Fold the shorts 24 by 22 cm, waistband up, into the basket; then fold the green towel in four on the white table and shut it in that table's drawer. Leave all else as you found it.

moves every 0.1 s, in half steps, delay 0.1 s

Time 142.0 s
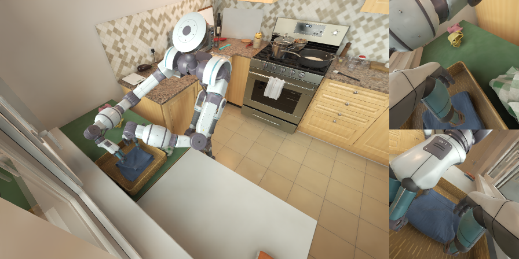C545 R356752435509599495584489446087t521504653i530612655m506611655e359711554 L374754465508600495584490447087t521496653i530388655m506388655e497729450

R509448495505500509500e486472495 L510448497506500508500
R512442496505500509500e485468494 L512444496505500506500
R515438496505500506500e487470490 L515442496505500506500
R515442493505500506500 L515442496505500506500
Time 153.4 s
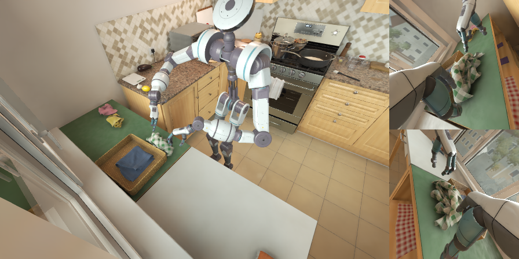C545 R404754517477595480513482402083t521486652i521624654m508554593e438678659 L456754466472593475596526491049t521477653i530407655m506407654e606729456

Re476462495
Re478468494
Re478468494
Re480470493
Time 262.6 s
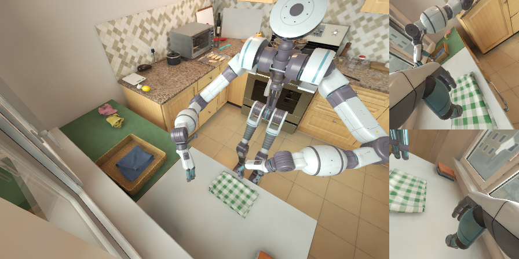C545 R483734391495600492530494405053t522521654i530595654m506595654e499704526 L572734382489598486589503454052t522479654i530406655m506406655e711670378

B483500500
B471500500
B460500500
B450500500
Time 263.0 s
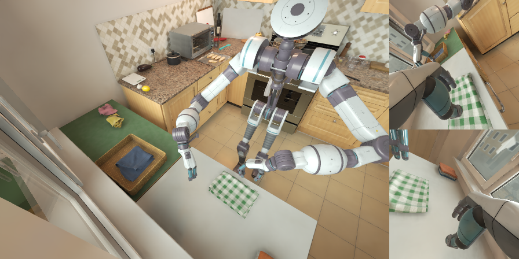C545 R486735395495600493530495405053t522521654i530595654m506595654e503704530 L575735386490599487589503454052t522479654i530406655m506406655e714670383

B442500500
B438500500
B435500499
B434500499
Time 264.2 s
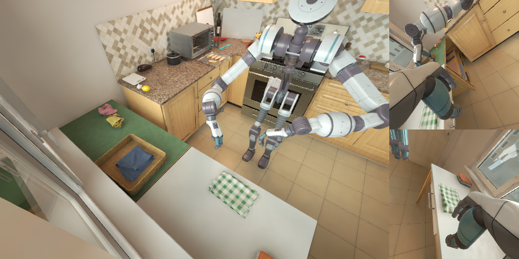C545 R529733450494600492530494405053t522521654i530595654m506595654e545704585 L617733442489598486588503454052t522479654i530406655m506406655e756670437

hold
hold
hold
hold
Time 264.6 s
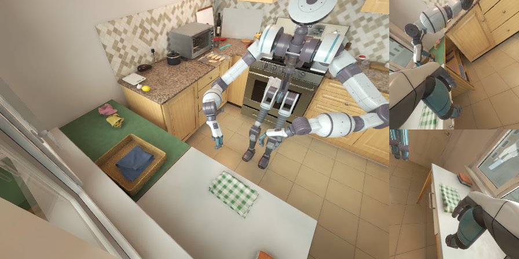C545 R528734450495600493530495405053t522521654i530595654m506595654e545704585 L617734442489599486589503454052t522479654i530406655m506406655e756670438

hold
hold
hold
hold
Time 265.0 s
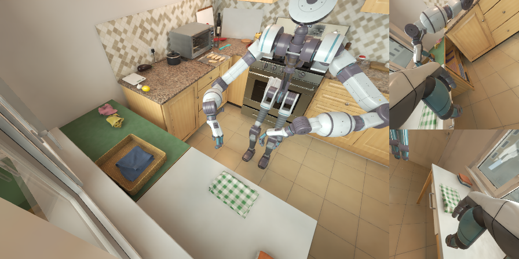C545 R529734451495600493530495405053t522521654i530595654m506595654e545704585 L617734442489598486589503454052t522479654i530406655m506406655e756670438

hold
L498500501
L493502501500500503500
L481506502502498506500
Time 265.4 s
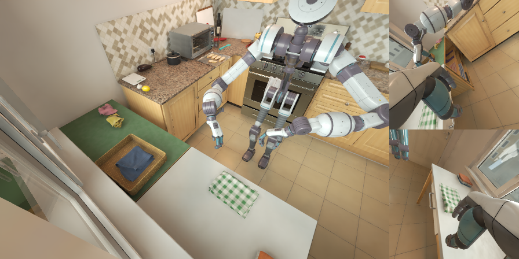C545 R529734450495600493530495405053t522521654i530595654m506595654e545704585 L617734442489598486589503454052t522479654i530406655m506406655e756670438

L470508503504498512500
L455510504505496519500
L445514505506494523500
L437516506505492526500
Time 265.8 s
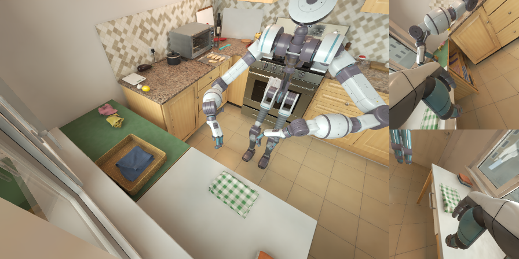C545 R529734450495600493530495405053t522521654i530595654m506595654e545704585 L610736443481598488589512455052t522479654i530406655m506406655e754674439

L430516504506490531500
L423518502507486535500
L423520499510484538500
L425520495508480539500
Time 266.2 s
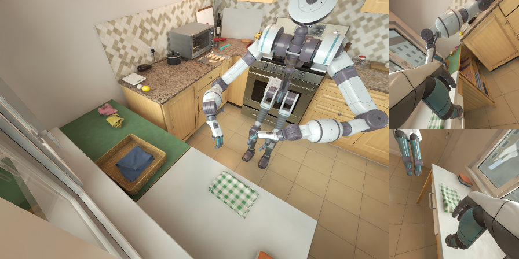C545 R529734450495600493530495405053t522521654i530595654m506595654e545704585 L595739444462592491587533463052t522479654i530406655m506406655e749684442

L430524489506476541500e475578550
L438526485508472542500e476582557
L447530481508468542500
L460534475505464539500
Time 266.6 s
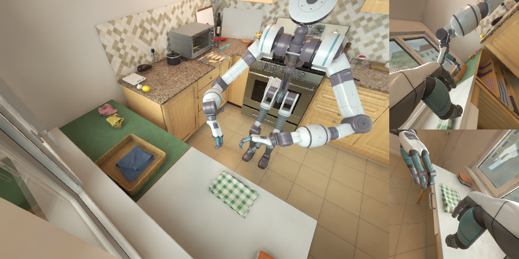C545 R529734450495600493530495405053t522521654i530595654m506595654e545704585 L580742442442581490580555477052t522478654i530406655m506406655e743699451

L474540470504460538500
L489550470504458535500
L505554471503456530500
L520560474503456526500
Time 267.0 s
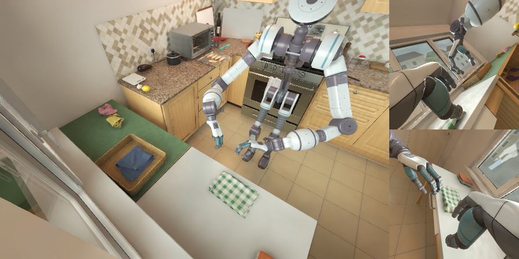C545 R529734450495600493530495405053t522521654i530595654m506595654e545704585 L571750435425561473562578503052t522478654i530406655m506406655e738714464

L533562477502456522500
L541562481502456519500
L546566487503458513500
L549564492500460510500
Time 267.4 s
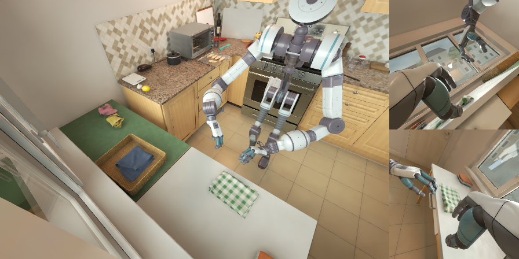C545 R529734450495600493530494405053t522521654i530595654m506595654e545704585 L578762429428550452545587522052t522478654i530406655m506406655e736727481

L550558496501464507500
L550550502501468504500
L542542502501474504500
L534534504500480503500
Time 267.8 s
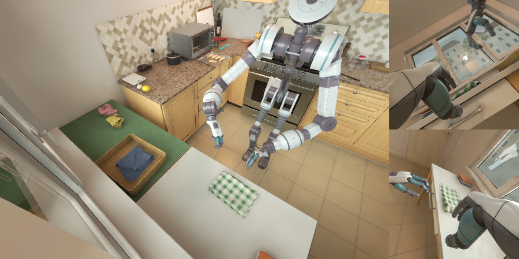C545 R529734450495600493530495405053t522521654i530595654m506595654e545704585 L588774427439546436533589533052t522478654i530406655m506406655e735734496

L522522503498486501500
L514514502500492500500
hold
hold
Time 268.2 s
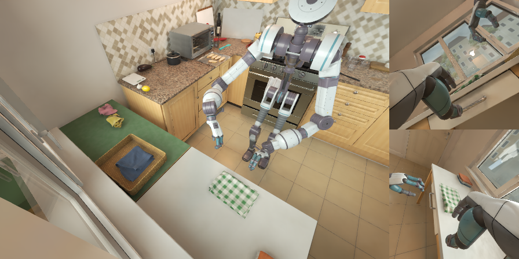C545 R529734450495600493530495405053t522521654i530595654m506595654e545704585 L594779428445545430528589536052t522478654i530406655m506406655e734736501

hold
L491514495497500502500t500497500i500502500m500503500
L482528486495500504500t500493500i500506500m500506500
L477534480494500505500t500490500i500509500m500509500
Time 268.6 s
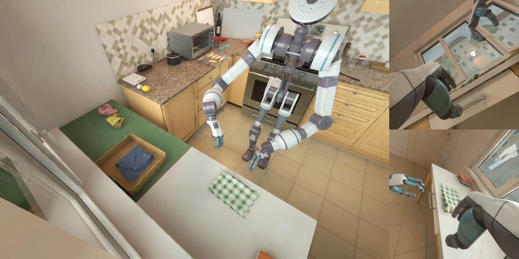C545 R529734451495600493530495405053t522521654i530595654m506595654e545704585 L593781427445544429526590535050t522477654i530407655m506407655e733736501

L477532477494500505500t500495500i500505500m500505500
L477528480494500505500t500495500i500505500m500505500
L478524479494500505500t500498499i500501500m500501500
L478522479495500504500t500491498i500506499m500503499
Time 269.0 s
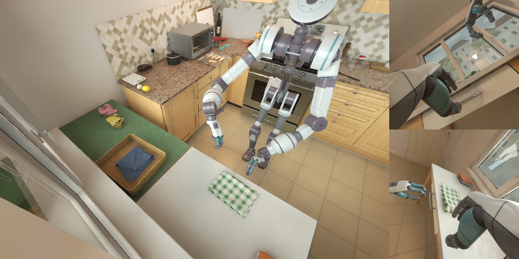C545 R529734450495600493530495405053t522521654i530595654m506595654e545704585 L588788422443538427523593530034t522470654i530415655m506415655e722736497

L477520474494500502500t500498500i500502500m500501500
L476516473t500496499i500503499m500502499
L477514470t499503501i500499501m500500501
L477510470
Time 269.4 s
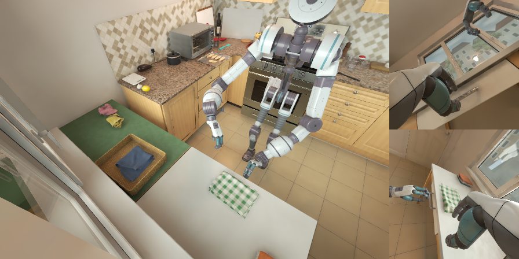C545 R529734450495600493530495405053t522521654i530595654m506595654e545704585 L583791417442534426521594526027t522465653i530418654m506417654e710735494

L479508473
L482508476t500501500
L484504480
L486502483
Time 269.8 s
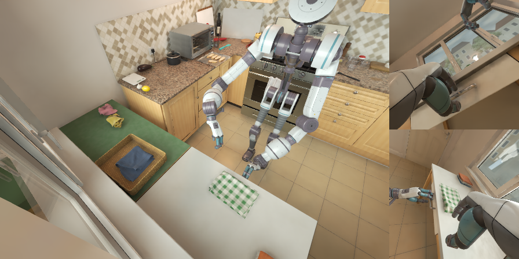C545 R529734450495600493530495405053t522521654i530595654m506595654e545704585 L579793411442534426521594527030t521467653i530417655m506416655e701732491

L488502484m500501499
L489500486m500498500
L490498487
L491498489m499494502
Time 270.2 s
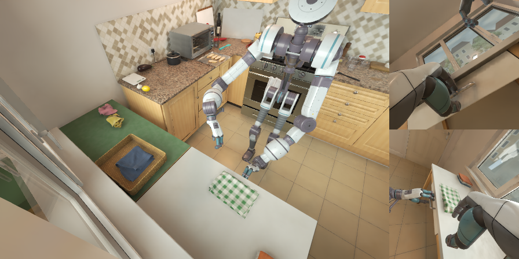C545 R529734450495600493530495405053t522521654i530595654m506595654e545704585 L577794409443534425521594526027t521467653i530417655m506422653e696731490

Lm499492502
Lm499490503
Lm500489503
Lt500498500i500503500m500495503
L498496494t500495500i500507499m500500502
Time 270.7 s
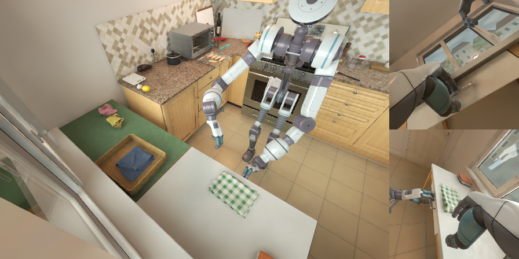C545 R529734450495600493530494405053t522521654i530595654m506595654e545704585 L577794408443533425520594526027t521467653i530417655m506423653e694731490

L499496498m500501502
L500500500t500495500i500506500m500502501
Lt500496500i500504500m500503501
L502502499502500499500t500496500i500504500m500504500
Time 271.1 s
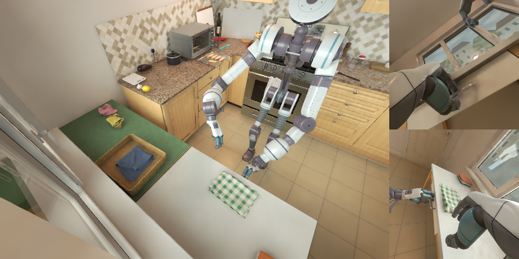C545 R529734450495600493530495405053t522521654i530595654m506595654e545704585 L577793408443533425521594526018t521463653i530423654m506425654e695731490

Lt500496500i500505500m500505500
Lt500496500i500505500m500505500
Lt500496500i500505500m500505500
Lt500496500i500505500m500500499
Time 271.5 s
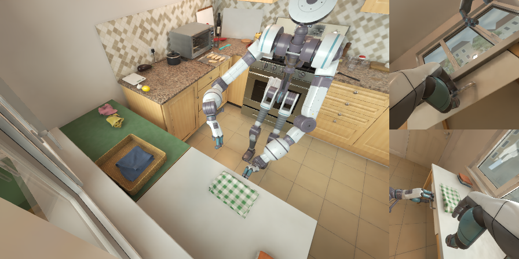C545 R529734450495600493530495405053t522521654i530595654m506595654e545704585 L577794408443534425521594527008t522457653i530429655m506430655e696731490

Lt500496500i500505500m500499499
Lt499500500i500501500m500501500
Lt501491497i500507497m500506498
Lt502481493i499514494m500510497
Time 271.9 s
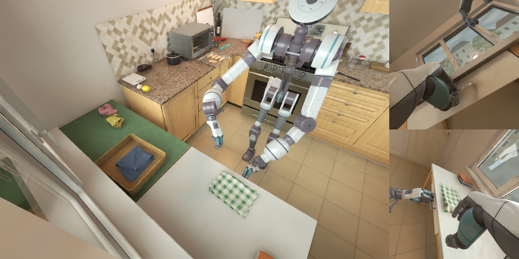C545 R529734450495600493530495405053t522521654i530595654m506595654e545704585 L577794408443534426521594527003t522455653i530432656m506430654e696731490

Lt503473489i499519491m501511495
L500498503t503475490
hold
Lt503476490
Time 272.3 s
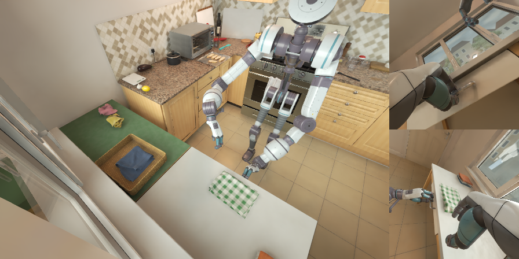C545 R529734450495600493530495405053t522521654i530595654m506595654e545704585 L577794408443535426521594527000t522451652i530434654m506435654e695731490

hold
Li499516493
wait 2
L506496508
L509496511
L511496514
L514498517
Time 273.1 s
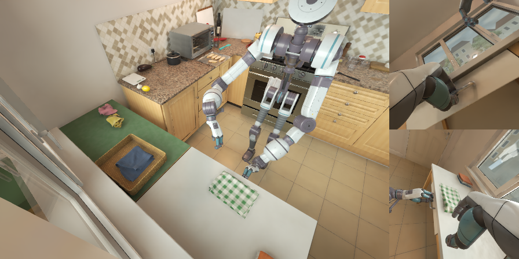C545 R529734450495600493530495405053t522521654i530595654m506595654e545704585 L577794408443535426521594527000t521451652i528435654m507436653e695731490

L515498519
L516498520
L517498522
L518498524
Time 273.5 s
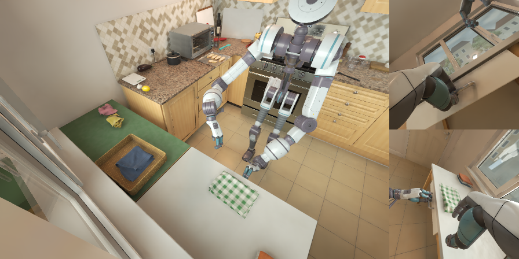C545 R529734450495600493530495405053t522521654i530595654m506595654e545704586 L578794410443535426521594527000t521451652i528434654m507436653e698732491

L518498524
L520496525
L521496527
L523498530
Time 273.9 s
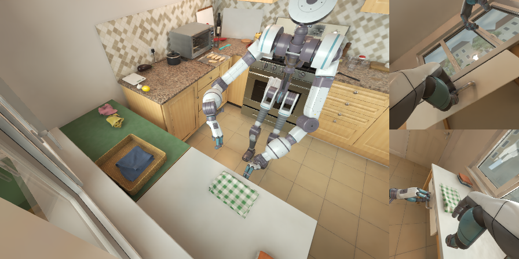C545 R529734450495600493530495405053t522521654i530595654m506595654e545704586 L581794414443535426521594527000t521450652i528434654m507436653e703733492

L525498532
L526498533e537512522
L527498535
L528498536
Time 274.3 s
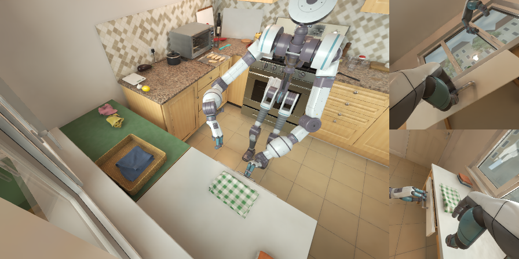C545 R529734450495600493530495405053t522521654i530595654m506595654e545704585 L584794418443535426521594527000t521450652i528434654m507436653e709735495

L531498539
L532498541
L533498543
L533498543
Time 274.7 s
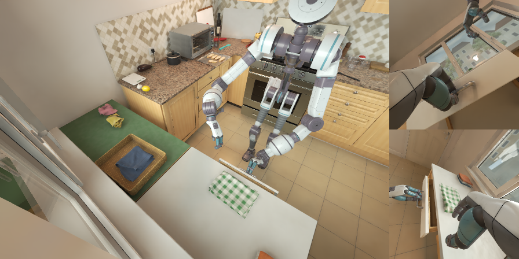C545 R529734450495600493530495405053t522521654i530595654m506595654e545704585 L590794425443535426521594527000t521450652i528434654m507436653e716737498

R501498502 L536498546
L537498547
L538498549
L539498550i501518493m500506497
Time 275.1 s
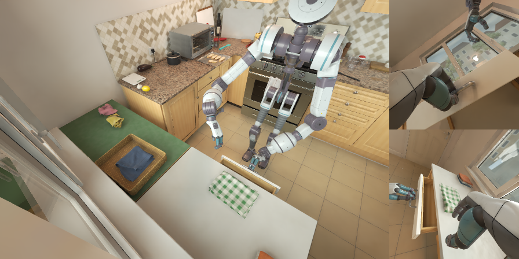C545 R529734450495600493530495405053t522521654i530595654m506595654e545704585 L595794432443535426521594527000t521450652i528434654m507436653e724738502

L541498552
L539498550
L527498535
L515498519
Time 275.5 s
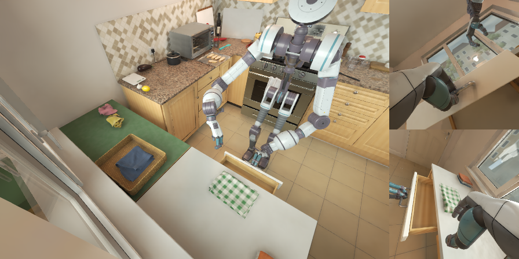C545 R529734450495600493530495405053t522521654i530595654m506595654e545704586 L602794441443535426521594527000t521451652i529434654m506436654e733738506

hold
hold
L514498517
L521498527
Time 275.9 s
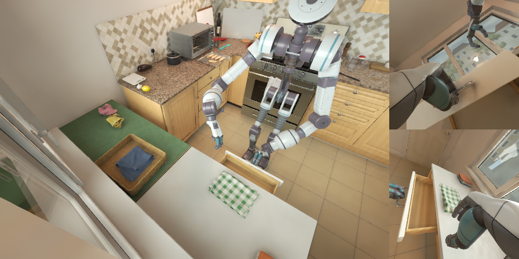C545 R529734450495600493530495405053t522521654i530595654m506595654e545704585 L604794443443535426521594527000t521450652i529434654m506436654e734738507

L525498532
L526498533
L526498533
L525498532
